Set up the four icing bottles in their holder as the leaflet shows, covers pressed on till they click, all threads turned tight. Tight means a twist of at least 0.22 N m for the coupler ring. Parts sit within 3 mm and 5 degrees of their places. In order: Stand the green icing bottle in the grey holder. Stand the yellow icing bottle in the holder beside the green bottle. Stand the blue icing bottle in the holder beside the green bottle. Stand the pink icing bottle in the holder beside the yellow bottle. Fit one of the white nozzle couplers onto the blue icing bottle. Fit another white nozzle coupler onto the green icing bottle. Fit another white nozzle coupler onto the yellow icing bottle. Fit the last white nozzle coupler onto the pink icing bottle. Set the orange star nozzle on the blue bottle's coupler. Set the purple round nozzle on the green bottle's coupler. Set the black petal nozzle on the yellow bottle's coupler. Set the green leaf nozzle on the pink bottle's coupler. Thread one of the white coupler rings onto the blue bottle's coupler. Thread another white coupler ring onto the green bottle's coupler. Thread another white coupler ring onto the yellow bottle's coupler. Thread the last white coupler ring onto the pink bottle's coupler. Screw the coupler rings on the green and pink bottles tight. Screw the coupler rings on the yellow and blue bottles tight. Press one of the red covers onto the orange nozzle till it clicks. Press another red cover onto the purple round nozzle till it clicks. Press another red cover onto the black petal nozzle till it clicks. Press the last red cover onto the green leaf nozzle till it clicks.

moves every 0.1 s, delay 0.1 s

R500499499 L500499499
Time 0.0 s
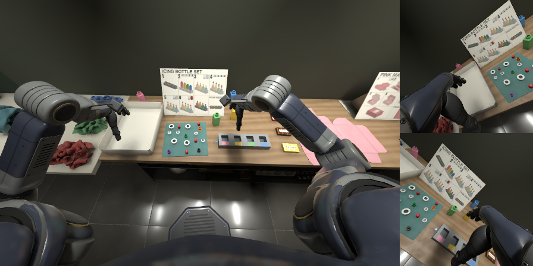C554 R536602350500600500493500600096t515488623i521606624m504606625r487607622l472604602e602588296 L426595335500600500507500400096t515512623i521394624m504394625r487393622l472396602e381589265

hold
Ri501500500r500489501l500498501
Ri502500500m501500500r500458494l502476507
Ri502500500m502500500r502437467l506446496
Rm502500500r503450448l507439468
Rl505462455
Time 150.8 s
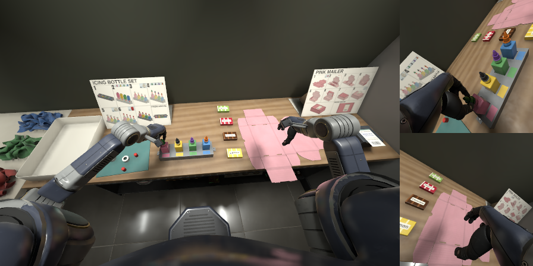C554 R591620339500600500519500598068t515505625i524588625m506589625r490541566l479539560e605604245 L451642345500600500460500408005t516468624i516441625m507455563r490457556l478458551e387599264

hold
hold
Lt502490497i501508498
L499499499t501496499i501503499
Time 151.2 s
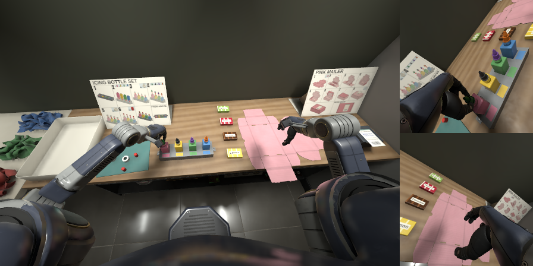C554 R591620339500600500519500598068t515505625i524588625m506589625r490541566l479539560e605604245 L451642345500600500460500408005t516468624i516441625m507455563r490457556l478458551e387600264

L499498499t500501500i500499500
Lt500502500i500499499
L500497499t500503500i500498500
L500494499t500504500i500497500
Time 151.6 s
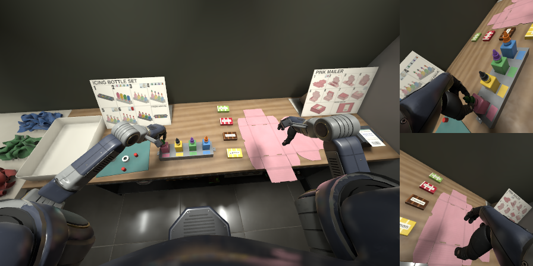C554 R591620339500600500519500598068t515505625i524588625m506589625r490541566l479539560e605604245 L451642345500600500460500408008t516470624i516439625m507455563r490457556l478458551e387599264

L500487498t499507500i499493500m500501504r500500503l501502502
L500481498t499505500i499493500r500501504l500501503
L500478499m500500507r500502507l501502506
L500480499m500500506l500501504
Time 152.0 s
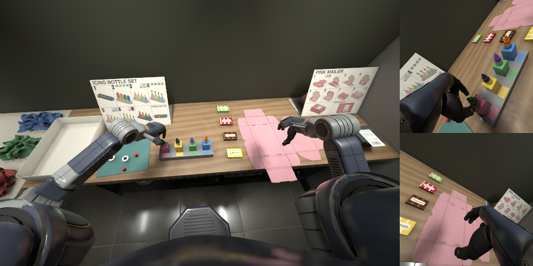C554 R591620339500600500519500598068t515505625i524588625m506589625r490541566l479539560e605604245 L451635345500600500460500408017t515476624i515432625m507456566r490458559l478459553e386597266

L500487499m500500506r500499503
Lm500501504r500500502l500500502
Lm499500502r500500502
Lm499500501
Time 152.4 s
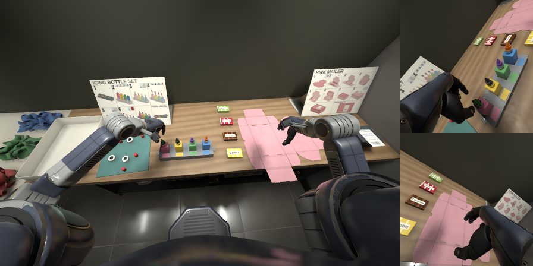C554 R591620339500600500519500598068t515505625i524588625m506589625r490541566l479539560e605604245 L451631345500600500460500408018t515477624i515430625m506457573r490459565l478460558e385596267

Lr500500501l501500501
Lm500500501r500501501
L499500499
Ll500501501
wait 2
Li500498501
Lt500508502i501490502m500499510
Lt500521502i502481502m499485535
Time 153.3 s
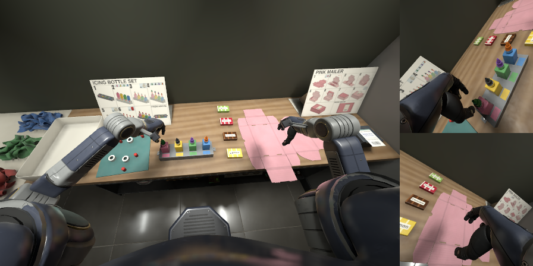C554 R591620339500600500519500598068t515505625i524588625m506589625r490541566l479539560e605604245 L450631345500600500460500408019t515477624i515429626m506457574r490460566l478461560e385596267

Lt500530499i505471499m499463547
Lt500527497i507475497m500442537
Li506485497m501457516
Lm501475501
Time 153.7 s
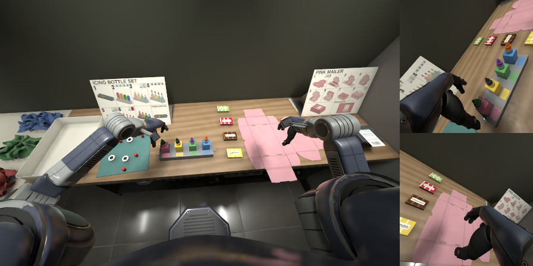C554 R591620339500600500519500598068t515505625i524588625m506589625r490541566l479539560e605604245 L450631345500600500460500408095t515511624i522396625m505405626r490460566l478461560e385596267

Lm501489499
hold
hold
L489500502500497500500t500487502i500508501m500512501
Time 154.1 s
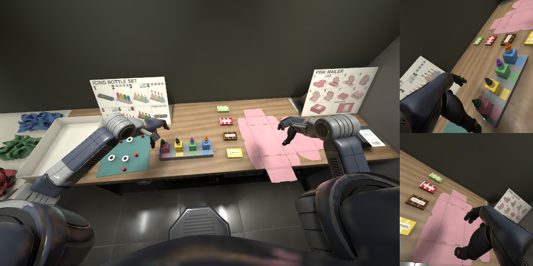C554 R591620339500600500519500598068t515505625i524588625m506589625r490541566l479539560e605604245 L450631345500600500460500408096t515512623i523395624m506394625r490460566l478461560e385596267

L477501506500494500500t500483501i500512501m500513500
L465503510500491500500i500513500m500512500e494496489
L456504513500489500500t500490500i500510500m500512500e494495488
L452507514500488500500t500494500i500511500m500512500e496498488
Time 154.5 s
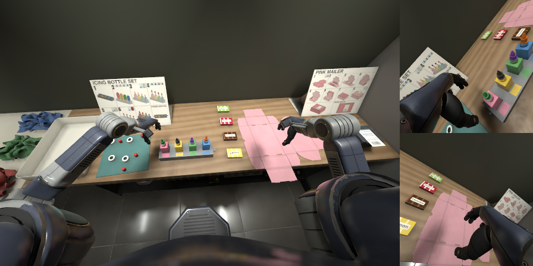C554 R591620339500600500519500598068t515505625i524588625m506589625r490541566l479539560e605604245 L436633350500600500472500404070t515495624i523410625m506410625r490460566l478461560e383595262

L452510514500488500500t500493500i500505500m500505500e498500490
L453512514500488500500i500504500m500504500e499501493
L455514514501489500500t500498500i501500500m500501500e500502496
L456518514501488501500t501495500i500503500m500505500r500500499l501499499e502504498
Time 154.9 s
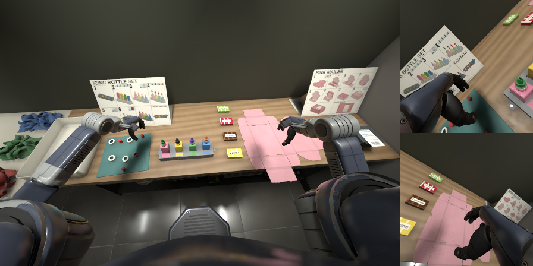C554 R591620339500600500519500598068t515505625i524588625m506589625r490541566l479539560e605604245 L415638357501600500490500401057t515489624i524416626m506418625r490460566l478461560e383595259

L457522513500488501500t500499500i500501500m500501500r500499500l501500500e503505501
L460527512500488500500t500495500i500503500m500503500r500500499l500500499e505506503
L464530510501488500500t500501500m500499500r500500501l500500501e507508504
L472534508501488501500e509511505
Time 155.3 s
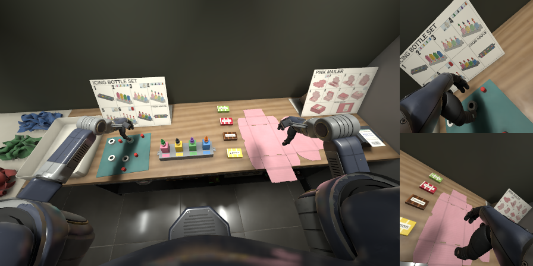C554 R591620339500600500519500598068t515505625i524588625m506589625r490541566l479539560e605604245 L397650363501600500509499400051t515485624i524419626m506420625r490460565l479461559e385598259

L480536506501489501500e511513506
L489531503500491501500
L496522500500493501500
L500513499501496500500
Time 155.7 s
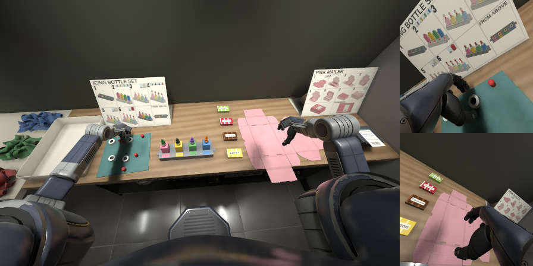C554 R591620339500600500519500598068t515505625i524588625m506589625r490541566l479539560e605604245 L391664364500600499523499403053t515487624i524419626m506419625r490460566l479461560e389602261

L500506499501498500500
L500502499
hold
hold
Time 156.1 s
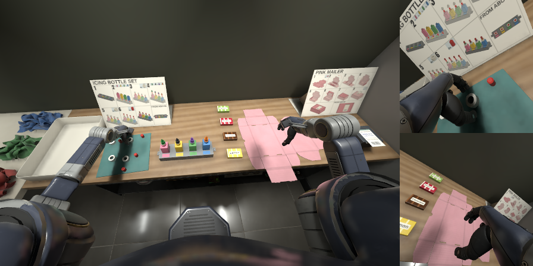C554 R591620339500600500519500598068t515505625i524588625m506589625r490541566l479539560e605604245 L391666365500600500524500403053t515487624i524419626m506419625r490460566l479461560e390604261

hold
hold
L501499499
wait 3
L501507500t500492500i500508500m500508500
L501513500t500488500i500512500m500512500
L501510499t500488500i500512500m500512500
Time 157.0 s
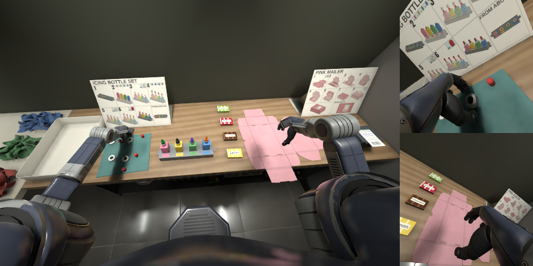C554 R591620339500600500519500598068t515505625i524588625m506589625r490541566l479539560e605604245 L392668365500600500524500403045t515483624i524424626m506423625r490460566l479461560e391605262

Lt500490500i500506500m500505500
Lt500497500i500505500m500505500
Lt501491497i499506498m500506497r500500498l500500499
Lt502478493i498513496m500512495r500500497l500500497
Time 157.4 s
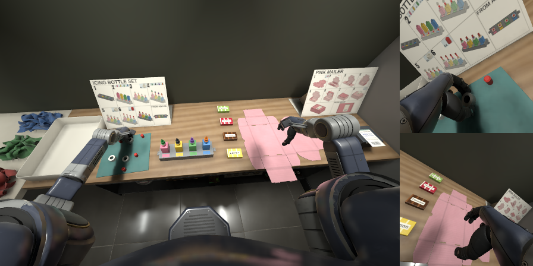C554 R591620339500600500519500598068t515505625i524588625m506589625r490541566l479539560e605604245 L392669365500600500524500403030t515476625i524431626m506430626r490460566l479461560e391605262

Lt503469489i498515495m499515494l501500497
L500498499t503468488i498515495r500500497
L502488499m499514494r500500497l501499497
L505476499500499500500t503468488i497517495m500516494e494494499
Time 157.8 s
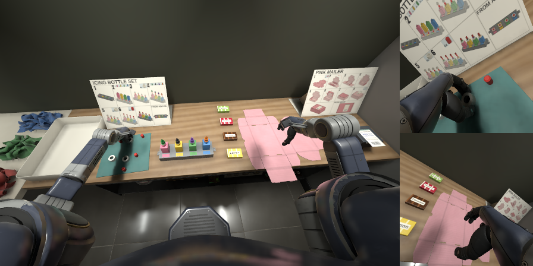C554 R591620339500600500519500598068t515505625i524588625m506589625r490541566l479539560e605604245 L392669365500600500524500403026t515474624i524434625m505433625r490460563l479461557e391605261

L515466497500498500500t503470489r500500497l500500498e494494499
L526461496500497500500t502472490i498516495m500515495r500499497l500500498e496496501
L535463495500496500500t502474491i498514495m500513495l500500498e500498505
L542468494500497500500t502477493i498513497m500512496r500499497l500499498e503500509
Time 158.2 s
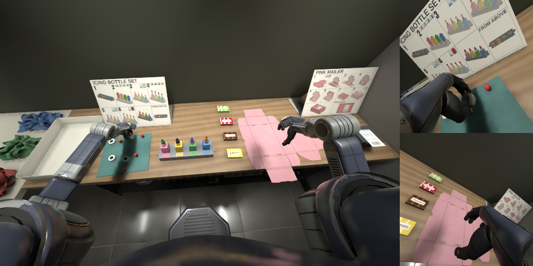C554 R592620339500600500519500598068t515505625i524588625m506589625r490541566l479539560e606604245 L400654364500600500528500404026t515474624i524434625m506433625r490460559l479460554e389603262

L546473493500497500500t501479494i498511497m500511496l500499498e505501513
L547477493499497500500t501480494m500510496r500499498e507502517
L548480493499497500500t501482495i499510497m500509497l500499499e510502521
L549482493500497500500r500499499e512501524
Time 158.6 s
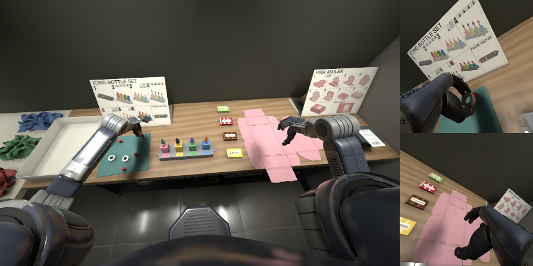C554 R591620339500600500519500598068t515505625i524588625m506589625r490541566l479539560e605604245 L418643361500600500532500405027t515475624i524434626m506433625r490459557l478459551e391604266

L550484493500497500500t501481495r499498499e514501527
L550486493500497500500t501479494i498510497m500510496e517500530
L551487493500497500500i498511497e520499531
L551488493500497499500e523498533
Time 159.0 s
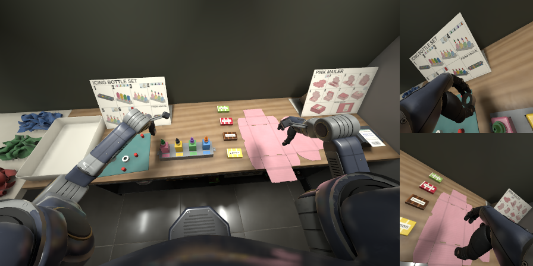C554 R591620339500600500519500598068t515505625i524588625m506589625r490541566l479539560e605604245 L443636358500600500537501407027t515475624i524434625m506433625r490457556l478458551e400604280

L551489492500497499500t502478493e527497533
L550490492500497500500m500511496e531496533
L551491492500497500500e535495532
L551492492499497500500t502477493i498512496e538494530
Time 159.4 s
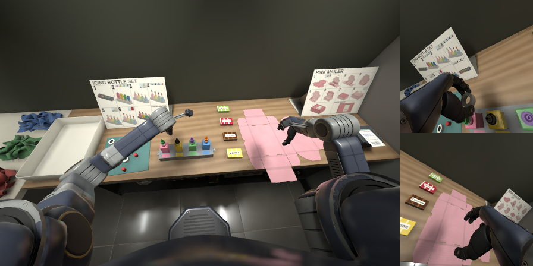C554 R591620339500600500519500598068t515505625i524588625m506589625r490541566l479539560e605604245 L466631355500600500542500409026t515475624i524434626m506433625r489457556l478458551e413602295

L551493492500497500500e541493527
L551495492500497500500e543492524
L551496492500498500500e545492520
L550498493500498499500e545492515
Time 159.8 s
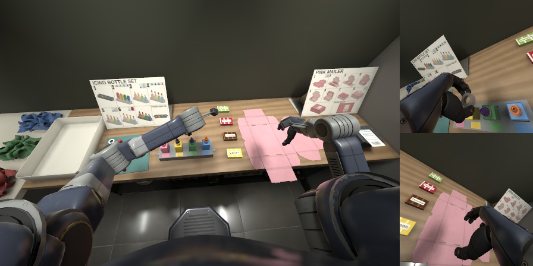C554 R591620339500600500519500598068t515505625i524588625m506589625r490541566l479539560e605604245 L489628352500600500546500411026t515475624i524434625m506433625r489457556l478458551e432599305

L544506493500497499500e540495509
L534513494500497500500
L518518496500498500500
L504519498501498499500
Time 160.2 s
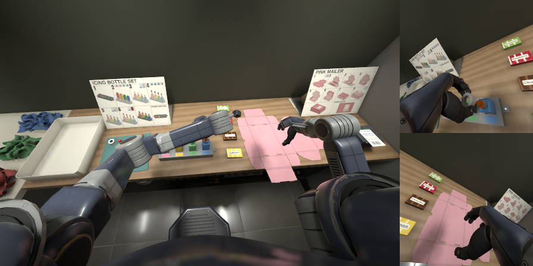C554 R591620339500600500519500598068t515505625i524588625m506589625r490541566l479539560e605604245 L506632349499600500550500413026t515475624i524434625m506433625r489457556l478458551e446598307

L498514499
L498506499
L499502499
hold
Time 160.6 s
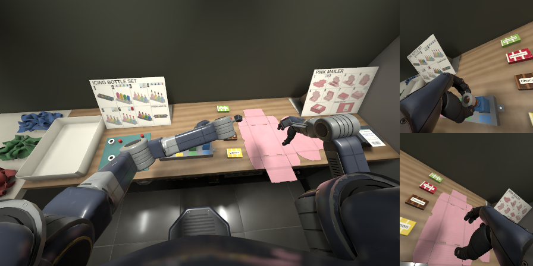C554 R591620339500600500519500598068t515505625i524588625m506589625r490541566l479539560e605604245 L507637349500600500551500414026t515475624i524434625m506433625r489457556l478458551e446600306

hold
hold
hold
hold
hold
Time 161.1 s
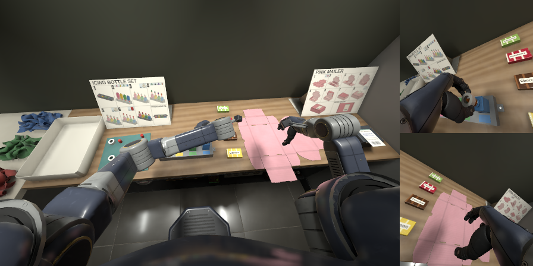C554 R591620339500600500519500598068t515505625i524588625m506589625r490541566l479539560e605604245 L507638349500600500551500414026t515475624i524434625m506433625r489457556l478458551e446600306

hold
L498499498
hold
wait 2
L499504499
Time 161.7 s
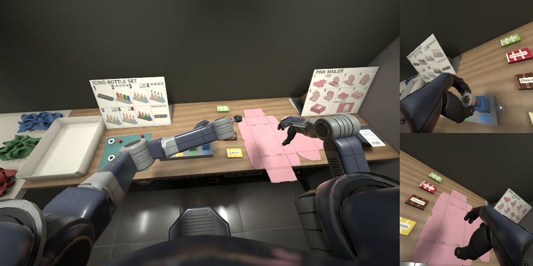C554 R591620339500600500519500598068t515505625i524588625m506589625r490541566l479539560e605604245 L506637349500600500551500414026t515475624i524434625m506433625r489457556l478458551e445600305

L499511499
L499513499500509500500
L500509499500524500500
L499504498500534500500
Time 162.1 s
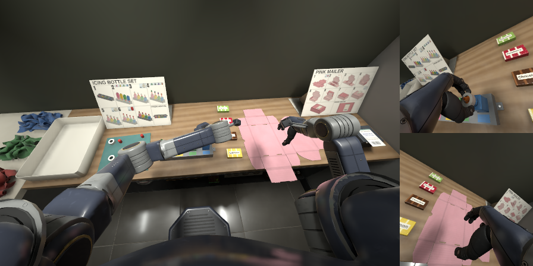C554 R591620339500600500519500598068t515505625i524588625m506589625r490541566l479539560e605604245 L506642349500600500536500407026t515475624i524434625m506433625r489457556l478458551e440603303

L499502498500537500500
L499501498500538500500
L499501498500538500500
L499502498499540500500t503476493
